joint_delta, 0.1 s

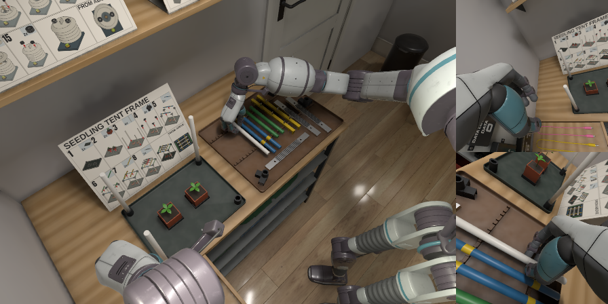R joints 18 47 3 99 -117 84 141, 552 -490 46, -16 -16 -97, 69 69 -23, 9, tips 21 42 152, 34 72 154, 8 72 154. L joints 84 51 -49 112 66 -86 31, 697 199 435, 0 0 -100, -94 34 0, 36, tips 21 -30 153, 34 -86 155, 9 -86 154. Torso joints 534. Base. Camera 532 304 1003, 4 -57 -82, -100 -6 -1

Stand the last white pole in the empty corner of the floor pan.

R513509506522514511503491t505534485i496481492m499482491 L499500500500500501500499t500500500i500500499m500500500 B500500500
